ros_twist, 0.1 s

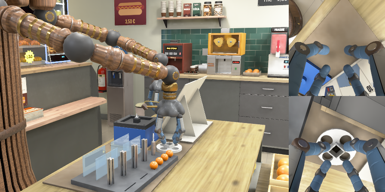R 802 -115 56, 0 0 -100, 62 79 0, 48, tips 0 -34 179, 34 0 179, 0 34 179, -34 0 178. L 721 334 87, 0 0 -100, 27 96 -1, 54, tips 0 36 179, 37 0 179, 0 -37 179, -36 0 179. Base. Camera 890 -1460 493, -14 97 -18, 99 14 -1

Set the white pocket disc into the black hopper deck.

right_twist: {linear: {x: -0.004, y: -0.013, z: 0.000}, angular: {x: 0.00, y: 0.00, z: 0.00}}
right_gripper: {position: 0.049}
right_thumb: {thumb_x: 0.000, thumb_y: 0.000, thumb_z: 0.000}
right_index: {index_x: 0.000, index_y: 0.000, index_z: 0.000}
right_middle: {middle_x: 0.000, middle_y: 0.000, middle_z: 0.000}
right_ring: {ring_x: 0.000, ring_y: 0.000, ring_z: 0.000}
left_twist: {linear: {x: 0.002, y: -0.012, z: 0.000}, angular: {x: 0.00, y: 0.00, z: 0.00}}
left_gripper: {position: 0.054}
left_thumb: {thumb_x: 0.000, thumb_y: 0.000, thumb_z: 0.000}
left_index: {index_x: 0.000, index_y: 0.000, index_z: 0.000}
left_middle: {middle_x: 0.000, middle_y: 0.000, middle_z: 0.000}
left_ring: {ring_x: 0.000, ring_y: 0.000, ring_z: 0.000}
cmd_vel: {linear: {x: 0.000, y: 0.000}, angular: {z: 0.00}}
